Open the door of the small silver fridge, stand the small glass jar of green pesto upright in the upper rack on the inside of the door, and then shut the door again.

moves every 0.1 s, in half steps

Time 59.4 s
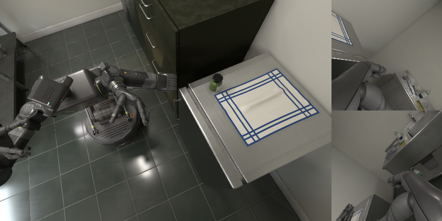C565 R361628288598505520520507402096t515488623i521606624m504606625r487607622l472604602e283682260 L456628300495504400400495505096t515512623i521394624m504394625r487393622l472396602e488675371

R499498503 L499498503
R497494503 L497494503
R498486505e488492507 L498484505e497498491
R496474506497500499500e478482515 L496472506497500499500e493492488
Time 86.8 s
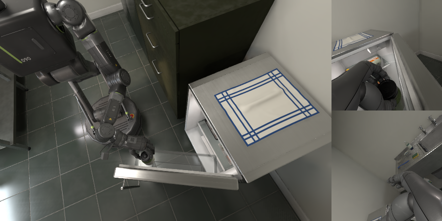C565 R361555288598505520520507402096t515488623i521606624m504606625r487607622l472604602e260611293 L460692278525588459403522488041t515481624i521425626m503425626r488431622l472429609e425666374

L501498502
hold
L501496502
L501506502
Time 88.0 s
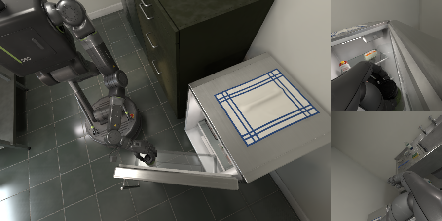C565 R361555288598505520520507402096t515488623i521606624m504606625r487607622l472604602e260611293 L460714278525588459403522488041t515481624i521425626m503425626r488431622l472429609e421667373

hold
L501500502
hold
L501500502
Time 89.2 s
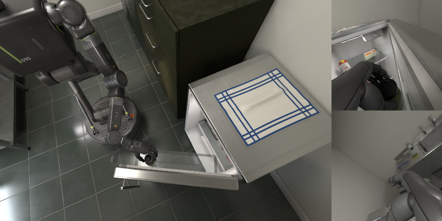C565 R361555288598505520520507402096t515488623i521606624m504606625r487607622l472604602e260612293 L460715278525588459403522489053t516487624i521419626m503419626r488425622l472422609e420667373

L501496502t499510500i500489499m501491500r500487500l500487500
Lt500505500i500495500m501496500r500491500
L501494502t500501500i500501500l501498500
L501478504t500499500i500503500e510498505
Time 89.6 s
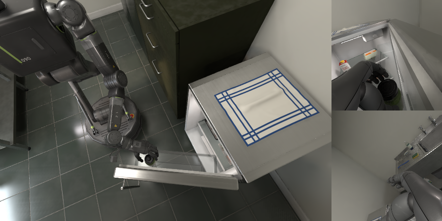C565 R361555288598505520520507402096t515488623i521606624m504606625r487607622l472604602e260612293 L459715278525588459403522489066t515494624i521412626m504413626r488414622l472411609e420667373

L500454504e516500509
L498428507t500499500e519500512
L498410507
L501398508l500499500
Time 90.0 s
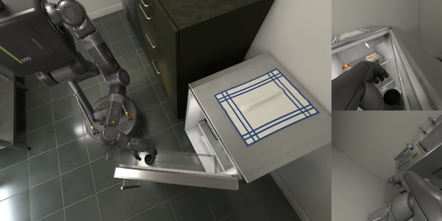C565 R361555288598505520520507402096t515488623i521606624m504606625r487607622l472604602e260612293 L459701279525588459403522488065t515493624i521414625m504413626r488414622l472411609e423667375

L503394507e529484498
L502400506e530482493
L504408505
L501430504
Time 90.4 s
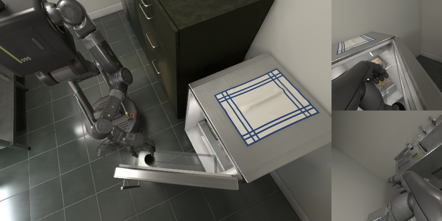C565 R361555288598505520520507402096t515488623i521606624m504606625r487607622l472604602e260612293 L460685280525588459403522489065t515493624i521414625m504413626r488414622l473411609e428665374

L503446503
L501472502
hold
hold
hold
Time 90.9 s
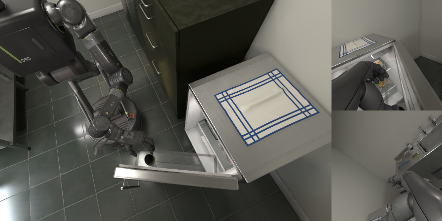C565 R361555288598505520520507402096t515488623i521606624m504606625r487607622l472604602e260612293 L460678280525588459403522488065t515493624i521414625m504413626r488414622l473412609e429663373

L499498481500510500500
L501496457503520501500
L501494427503530501500
L500494413504536500500
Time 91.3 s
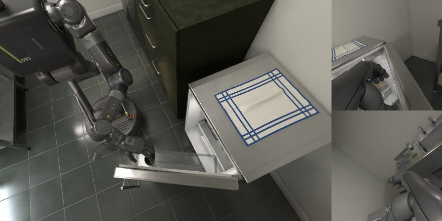C565 R361555288598505520520507402096t515488623i521606624m504606625r487607622l472604602e260611293 L460678270519589458402522502065t515493624i521414625m504413626r488414622l473412609e430661369

L497494401504540500500e513456450
L499494400504542500500
L500494397503544501500
L501496399503544501500
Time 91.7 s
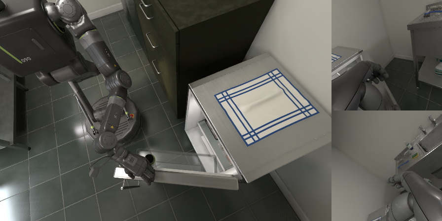C565 R361555288598505520520507402096t515488623i521606624m504606625r487607622l472604602e260612293 L459677250507590457407521530065t515493624i521414625m504413626r488414622l473412609e431652359

L500510404503540501500
L499530411502536499500
L499564441502526499500
L501590474500516500500
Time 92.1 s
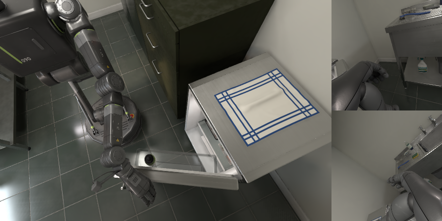C565 R361555288598505520520507402096t515488623i521606624m504606625r487607622l472604602e260611293 L458683236498591459415520548065t515493624i521414625m504413626r488414622l473412609e427640347

L502588516499504498500
L502564544500498496500
L501532566500494496500
L500512575502492495500l499498499
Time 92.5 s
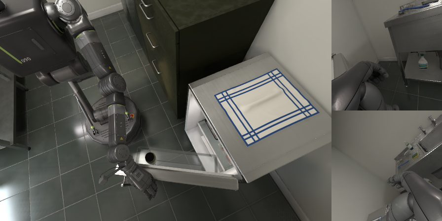C565 R361555288598505520520507402096t515488623i521606624m504606625r487607622l472604602e260611293 L459695242500591459416522549065t515493624i521414625m504413626r488414622l474410609e427646351

L501510594504486494500l497498500e532568586
L501506606505482490500l497499500e527562590
L506502613504480488500e525554591
L512502617506478487500l498501500
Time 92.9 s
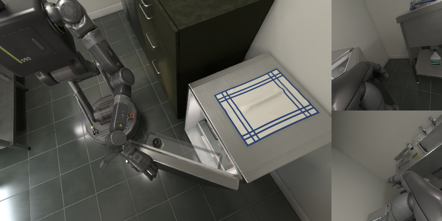C565 R361555288598505520520507402096t515488623i521606624m504606625r487607622l472604602e260611293 L459696259509592462413526542065t515493624i521414625m504413626r488414622l472408608e433658368

L520502616506478487500
L526500616508480486500l499502500
L534500613508480486500l499503501
L539498609508482488500l499504501
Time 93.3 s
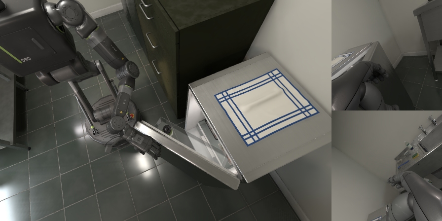C565 R361555288598505520520507402096t515488623i521606624m504606625r487607622l472604602e260611293 L465696283523592469411533531065t515493624i521414625m504413626r488414622l472411609e436664384

L545500605508482488500l500504501e527506573
L551500603507482489500e531500572
L556500599507484489500
L562498597508484488500
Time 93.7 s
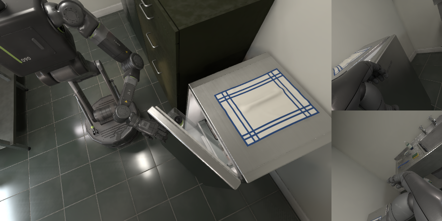C565 R361555288598505520520507402096t515488623i521606624m504606625r487607622l472604602e260612293 L475697302533591477410538523065t515493624i521414625m504413626r488414622l474415610e441665397

L568498592509484490500
L573498586509484490500l498499500
L571498576507486491500l497498500e528480547
L567498565507488491500l498497500e527480539
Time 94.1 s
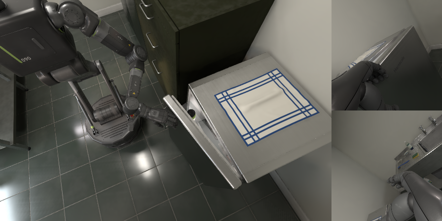C565 R361555288598505520520507402096t515488623i521606624m504606625r487607622l472604602e260611293 L487697317540590485411542517065t515493624i521414625m504413626r488414622l473415610e446663408

L557498551506490493500l498497500e522482530
L550500541505490496500l498496499e517486522
L540498532503492497500l499497499
L536498527503494497500l500498499
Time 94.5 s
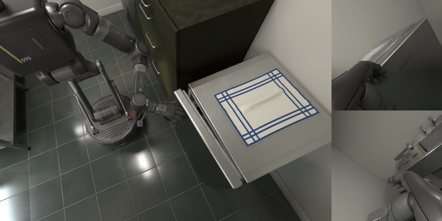C565 R361555288598506520520507402096t515488623i521606624m504606625r487607622l472604602e260612293 L498697326544589491412545513065t515493624i521414625m504413626r488414622l472413610e450660413

L529498521503496497500
L526498518503496497500
L515498512l499496499
L507498506
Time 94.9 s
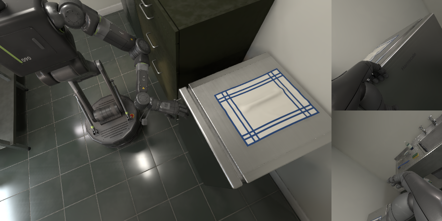C565 R361555288598506520520507402096t515488623i521606624m504606625r487607622l472604602e260612293 L502696329546589493412546512065t515493624i521414625m504413626r488414622l472413610e451658415

Ll500497499
hold
Ll500498499
L492496496l500499500
L470486488
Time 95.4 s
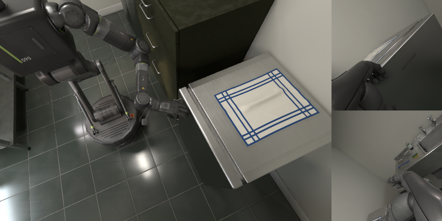C565 R361555288598506520520507402096t515488623i521606624m504606625r487607622l472604602e260612293 L502696329546589493412546511065t515493624i521414625m504413626r488414622l473410609e451658415

L442474477l500501500
L419462466
L415460466e480516463
L427466470e485512465
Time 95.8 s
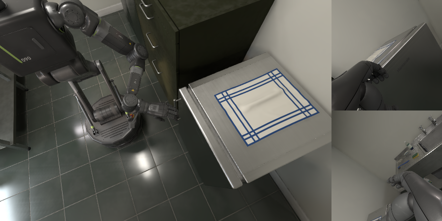C565 R361555288598505520520507402096t515488623i521606624m504606625r487607622l472604602e260611293 L487690323546589493412546511065t515493624i521414625m504413626r488414622l473411609e448662410

L450476480502500499500
L475488490
hold
hold
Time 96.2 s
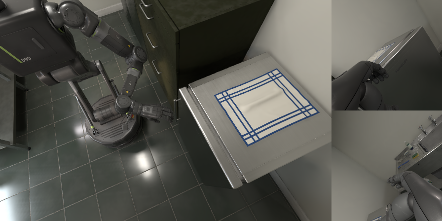C565 R361555288598506520520507402096t515488623i521606624m504606625r487607622l472604602e260612293 L483688321546588494412547512065t515493624i521414625m504413626r488414622l473411609e446663406

hold
hold
hold
hold
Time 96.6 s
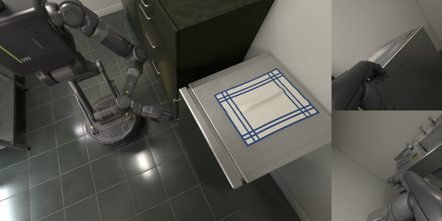C565 R361555288598506520520507402096t515488623i521606624m504606625r487607622l472604602e260612293 L483688321546588494412547512065t515493624i521414625m504413626r488414622l473411609e446663406

hold
hold
hold
hold
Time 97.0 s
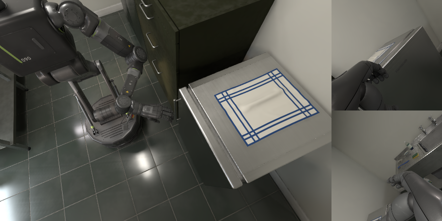C565 R361555288598506520520507402096t515488623i521606624m504606625r487607622l472604602e260612293 L483688321546588494412547512065t515493624i521414625m504413626r488414622l473411609e446663406

done
